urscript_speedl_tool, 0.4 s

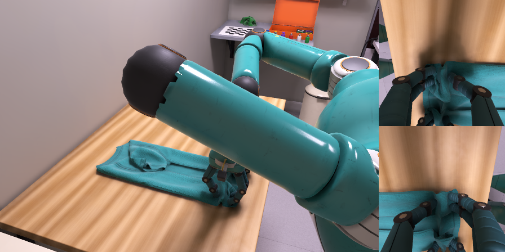R 142 551 722, -1 100 0, 95 1 -33, 21, tips 0 -17 146, 12 20 147, -12 22 146. L 100 553 607, 0 100 1, -94 0 33, 22, tips 0 19 146, 12 -20 147, -12 -21 147. Base. Camera 572, 1 50 86, 100 -2 0

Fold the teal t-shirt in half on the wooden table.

speedl(in_tool([-0.001, -0.012, 0.000, 0.00, 0.00, 0.00]), a=5) # right
rq_move(242) # right
set_thumb([0.000, 0.015, -0.001]) # right
set_index([0.000, -0.012, 0.000]) # right
set_middle([0.000, -0.007, -0.001]) # right
speedl(in_tool([0.000, 0.012, -0.001, 0.00, 0.00, 0.00]), a=5) # left
rq_move(240) # left
set_thumb([0.000, -0.015, 0.000]) # left
set_index([0.000, 0.012, -0.001]) # left
set_middle([0.000, 0.014, 0.000]) # left
set_base([0.000, 0.000, 0.000])
